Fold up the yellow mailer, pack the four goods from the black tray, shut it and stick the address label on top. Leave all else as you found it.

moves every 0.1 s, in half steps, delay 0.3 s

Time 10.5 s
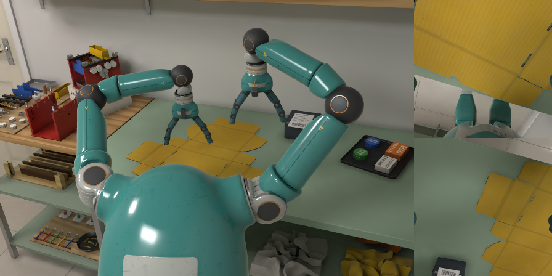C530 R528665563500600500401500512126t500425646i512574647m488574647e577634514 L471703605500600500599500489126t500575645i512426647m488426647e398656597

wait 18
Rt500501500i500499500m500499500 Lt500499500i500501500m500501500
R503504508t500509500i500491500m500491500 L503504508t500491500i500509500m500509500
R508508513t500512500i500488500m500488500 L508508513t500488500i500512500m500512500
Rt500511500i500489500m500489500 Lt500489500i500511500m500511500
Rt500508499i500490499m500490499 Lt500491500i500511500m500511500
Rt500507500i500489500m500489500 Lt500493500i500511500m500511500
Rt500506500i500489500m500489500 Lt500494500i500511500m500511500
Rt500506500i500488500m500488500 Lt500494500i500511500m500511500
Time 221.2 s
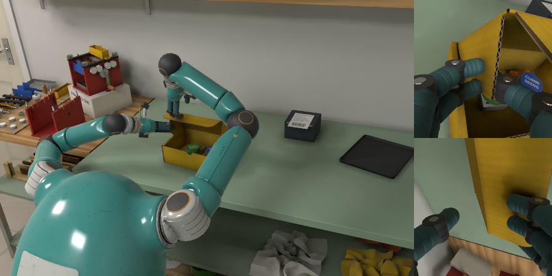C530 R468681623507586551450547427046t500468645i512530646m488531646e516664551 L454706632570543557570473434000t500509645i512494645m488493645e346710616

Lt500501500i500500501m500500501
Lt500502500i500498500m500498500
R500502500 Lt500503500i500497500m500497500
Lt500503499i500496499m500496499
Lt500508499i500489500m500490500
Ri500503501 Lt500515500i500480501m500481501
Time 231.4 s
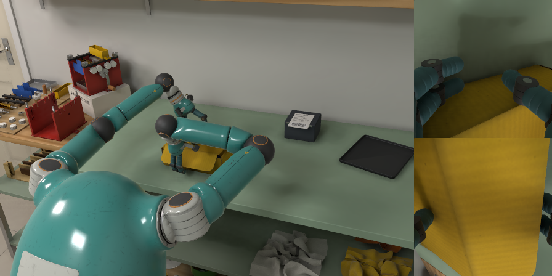C530 R469721608515583554459555427098t500442646i512557647m488557646e528685548 L479723654553584489577447463036t500527645i512474647m488474647e391697618

R509490521
R509486521492500503500m500498501
R510480523485498506500
R510478523481498509500i500499500m500497501
R508482523479498509500t500501501
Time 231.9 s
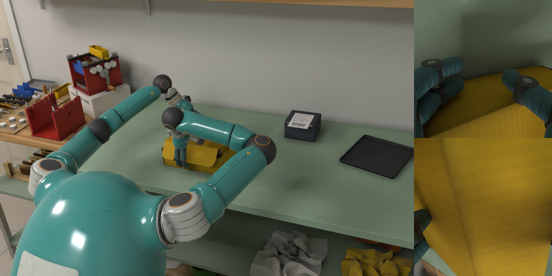C530 R472718613514585552459552425101t500440645i512558647m488559646e528683548 L478723654553584490577447464036t500527645i512474647m488474647e390698619

R507484521479498509500m500496501
R507486519479498509500t500502501
R509490519481498509500t500503501i500498500m500495501
R509494521481498509500t500505501i500497501m500496501
R510494525470498513500t500509501i500494501m500493501
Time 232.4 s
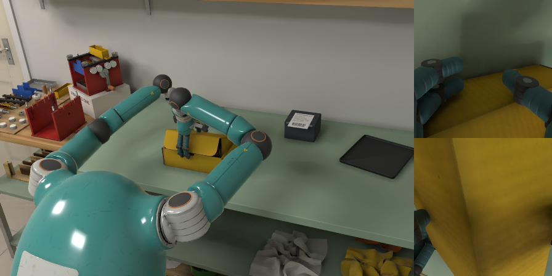C530 R474713618506593536457535416103t500439645i512559646m488559646e524681550 L479723654553584490577447464036t500527645i512474647m488474647e390698619

R510494527458496519500t500513501i500491501m500490501
R505496521460496518500i500491501e446476529 Le498502500
R502502512468496513500t500510502i500494501m500494501e453476522
R501510504479498509500t500507502i500500501m500499501e470490517
Re487498508
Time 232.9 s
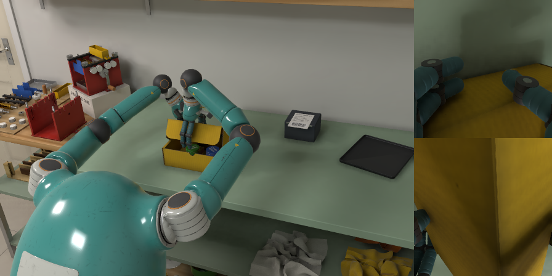C530 R476709624494599511457508410098t500440645i512555647m488556647e515676556 L478723654553584490577447464037t500527645i512474647m488474647e391698619

Rt500506501m500501500
R498514498t500506502i500499500
L499498504
Rt500507502m500498500 L499488516
R498514500492500501500t500509501i500496500m500497500 L494472529m500501500
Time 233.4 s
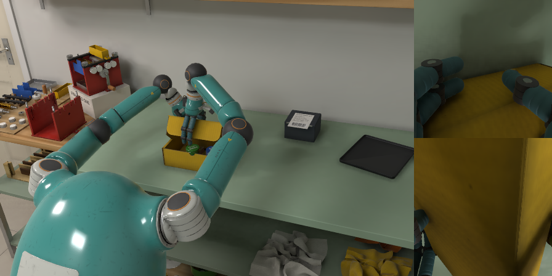C530 R477709624490599506457501409102t500438645i512557647m488558647e512674557 L479723654553584490577447464036t500527645i512474647m488474647e391698619

L478454530498498500500
L461440524494494503500m500500499
R498512498t500509502 L450434514483484505500m500499500
Rm500497501 L446440502471472509500m500499500
L447448496463464510500
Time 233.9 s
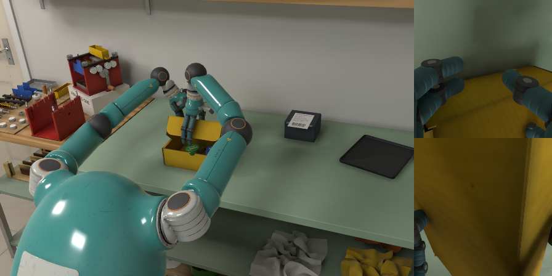C530 R477709624491599505458501409102t500438644i512557646m488558646e512673557 L474714659552584489578447467036t500527645i512474647m488474647e392690618

Ri500498501 L448452492459462510500
Rt500508502m500498501 L450456490457462511500
L454458491459462510500
Rt500509502i500496501m500497501 L464462489461462512500
Ri500496500m500496500 L474468488462462514500
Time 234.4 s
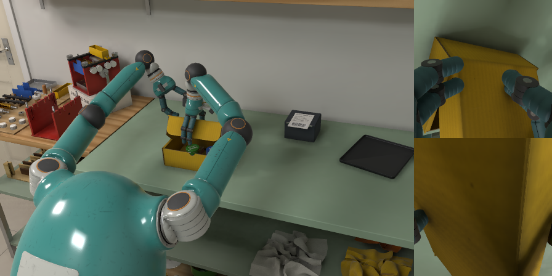C530 R477709624491599505458501409103t500438645i512558647m488558647e512673557 L460699658551583478586450511036t500527645i512474647m488474646e387682619

Rt500510502i500497500 L491474483462462518500
Rm500497500 L507480481465460520500
Rt500509502 L523486478467460523500
L529490479468460525500
L535492478468460525500
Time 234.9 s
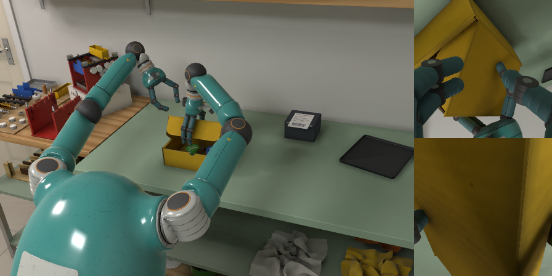C530 R477709624491599505458501409102t500438645i512557647m488558646e512673557 L455691653550580468579473556036t500527645i512474647m488474646e387677618

L535494476467462523500
L534500470471466523500
L531508467476472518500
L523516466487484510500
L512520472
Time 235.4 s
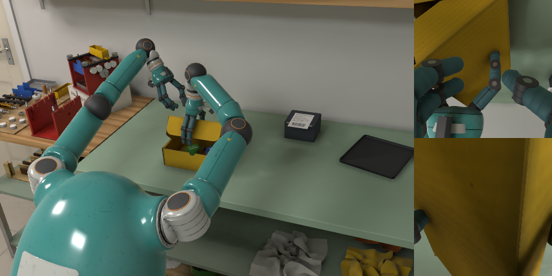C530 R477709624491599505458501409103t500438645i512557647m488558646e512673557 L463689646545580461555509583036t500527645i512474647m488474646e397672614

Rt500508502m500498501 L505514483
Ri500498500
Rm500498500
Rt500510502
R498512500496500501500
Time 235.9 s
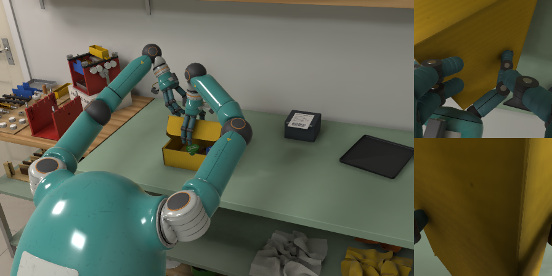C530 R477709624491599505457501409103t500438645i512557646m488558647e512673557 L467692640545580460548516586036t500527645i512474647m488474646e394679617

R501510504509498495500i500497501m500497501 L496504501498500500500
R501510508522496488500 L494506499
R501514508521498491500t500506501i500496501m500496501 L491510493502498498500
R503518508514500496500t500502500i500495501m500496501 L492514485504498497500e455520513
R503520506508500497500m500496500 L491518481504496497500
R503520504504500497500i500498500m500498500 L491518481506496497500
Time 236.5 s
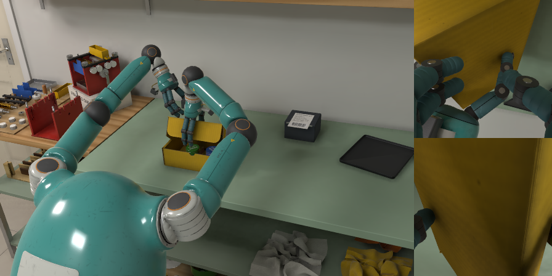C530 R477710626497598518459515410095t500445646i512557647m488557647e516674555 L466693639545580460548516586036t500527645i512474647m488474646e391681618

R500514500t500499500i500499500m500499500 L491520481506496499500
R500508498i500499500 L491524483506496499500
R499502496i500499500m500499500 L494524485504496497500i500496501
R499498494494500503500i500499500m500499500 L492526487504496497500
R497494492490500504500t500501500i500499500 L492526489506496499500i500493502
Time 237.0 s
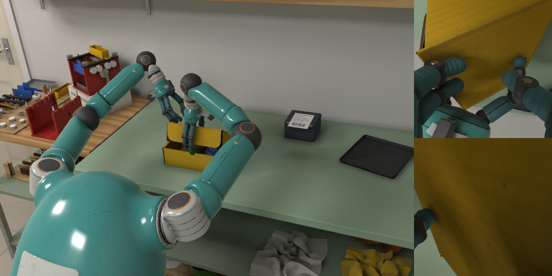C530 R477714626499597522460520411097t500443646i512556647m488558647e518676554 L464697635548581466545511589034t500527645i512478645m488474646e380687620

R497492492488500504500t500501500 L492526489506496499500
R495492493491500505500 L494524489506496497500i500493502
R495496493491500505500t500499499i500499500 L494522489506496497500i500492502
Rt500499500 L497514492
Li500492502
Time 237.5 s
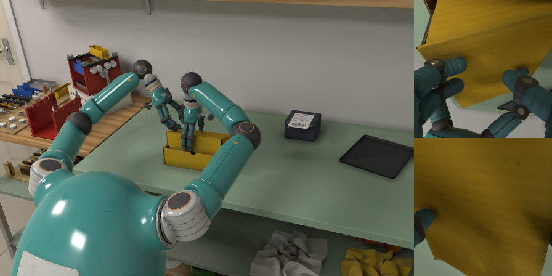C530 R476713624496599516460513410099t500443646i512558646m488559646e517676554 L462703631551581472542506591035t500527645i512477646m488474646e373692621

Rt500499500
Rm500497501
R501496496t500504500i500494501m500498501 L500504500
R503484483t500512500i500487500m500499500 L501516496504494497500
R507466469t500511500i500487500 L501530492506488497500
R524446462502500500500t500508500i500496500m500501500 L499534492508488497500i500496500
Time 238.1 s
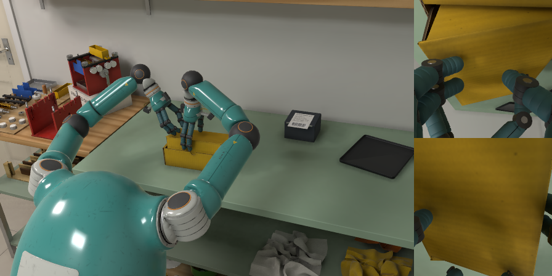C530 R476712623495599514459511409099t500442646i512557646m488558647e517675554 L462705631552581473541504591037t500527645i512473647m488474646e371693621

R544434461506500499500t500504500i500505500m500501500 L499532492508492497500i500497500
R566450457518502497500t500503500 L499528494506496497500i500499500
R580476453528502498500t500504500 L497524496504496497500
R588492452534502497500t500506500 L500516498i500499500
R588496452536504496500t500506500 Li500500501
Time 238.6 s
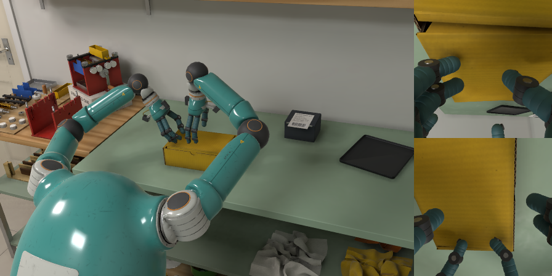C530 R485699614496598521459517410084t500454646i512552647m488558647e527670545 L461713629556581482534497594038t500527645i512471647m488474646e364698621

R588498452536504496500t500505500 Li500500501
R584500455536502496500
R571500461530502497500 Li500501500
R554500469522502499500
R530500485512500500500t500503500
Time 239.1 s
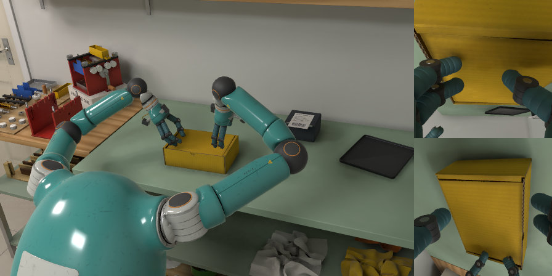C530 R508698601500585552458547422078t500461646i512553646m488558647e549676515 L461714629557581483532497595037t500527645i512472647m488474646e363699621

R512500496504500499500t500510500 Li500501500
Rt500510500
Rt500511500 Li500502500
Rt500501499i500498500m500498500
Rt500508497i500489500m500489500
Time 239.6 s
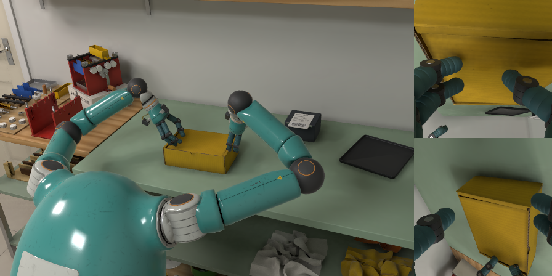C530 R516697597501579561458556428071t500468646i512553646m488558647e553677502 L461714629557581483532497595037t500527645i512472647m488474646e363699621

Rt500504500i500496500m500497500
Ri500490500m500491500 Li500503500
Rt500502501i500488500m500488500
Ri500488500m500489500
Ri500488500m500488500
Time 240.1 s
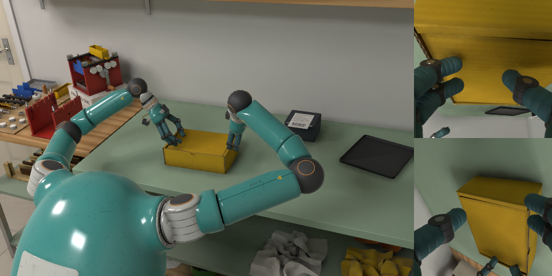C530 R516697597501579561458556428057t500476645i512547647m488552647e553677503 L461714628557581483532497595037t500527645i512472647m488474646e363699621

Rt500501500i500488500m500488500 Li500503500
Ri500488500m500488500 Li500504500
Ri500489500m500488500
Ri500495500m500488500
Rt500502500m500498500 Li500504499
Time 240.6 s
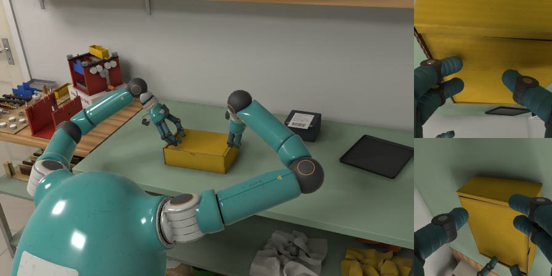C530 R516697597501579561458556428037t500478645i512528647m488534647e553677503 L461714628557581483533497595037t500527645i512473647m488474646e363699621

Rt500514495i500490497m500491497 L500500502t500497500i500506499m500503500
Rt500501500i500499500m500498500 L495482505t500495500i500506500m500505500
Rt500508498i500492498m500490498 L489460510501500504500i500504500
Rt500492502i500503501m500499501 L479448523499498522500t500493498i500504499m500505499
Rt500494502 L469450537499498543500t500499500i500501500m500501500
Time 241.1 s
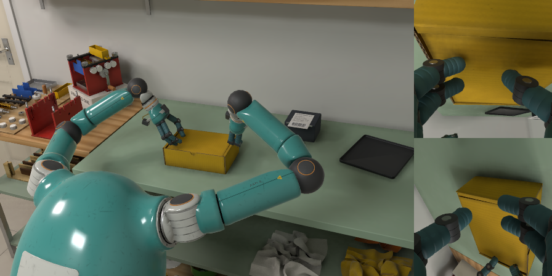C530 R516698597501579561458555428018t500485643i512518645m488522645e553677503 L461713629556581483532497595031t500525645i512478646m488476646e363699621

L468460541498498549500i500499500
L473472537497496545500e561426490
L481484523498498529500e537448492
hold
hold
